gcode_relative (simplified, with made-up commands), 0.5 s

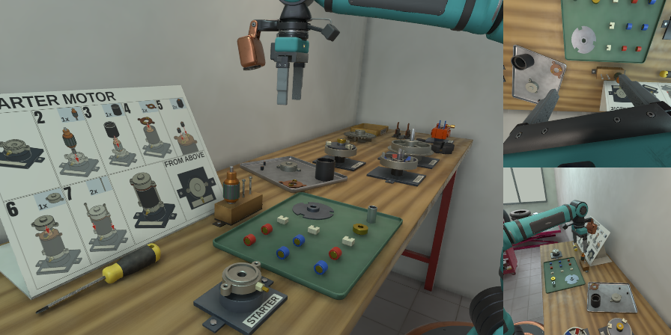R 591 56 266, 0 0 -100, 0 100 0, 110. Camera 387 825 339, 34 -90 -29, -93 -36 3

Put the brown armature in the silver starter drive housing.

G91 G1 X9.0 Y11.8 Z5.6 A0.0 B0.1 C7.7 S51.4
